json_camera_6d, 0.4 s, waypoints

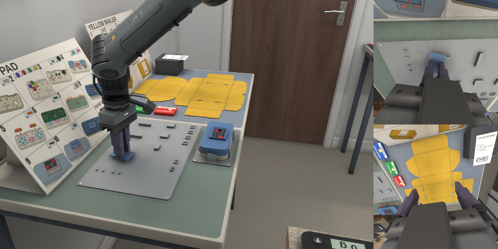R -60 -387 1241, 0 89 45, 24 -44 87, 94. L -174 65 854, 0 89 45, 44 -41 80, 15. Base. Camera 470, 0 -89 -45
{"right": {"position": [-0.060, -0.387, 1.241], "rotation": [-0.972, -0.109, 0.209, 0.236, -0.437, 0.868], "gripper": 0.094}, "left": {"position": [-0.174, 0.065, 0.854], "rotation": [-0.898, -0.199, 0.393, 0.441, -0.407, 0.800], "gripper": 0.015}, "base": [0.000, 0.000, 0.000]}

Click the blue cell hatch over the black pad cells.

{"right": {"position": [-0.060, -0.387, 1.241], "rotation": [-0.972, -0.108, 0.210, 0.236, -0.436, 0.868], "gripper": 0.094}, "left": {"position": [-0.174, 0.067, 0.856], "rotation": [-0.897, -0.200, 0.393, 0.441, -0.406, 0.800], "gripper": 0.010}, "base": [0.000, 0.000, 0.000]}
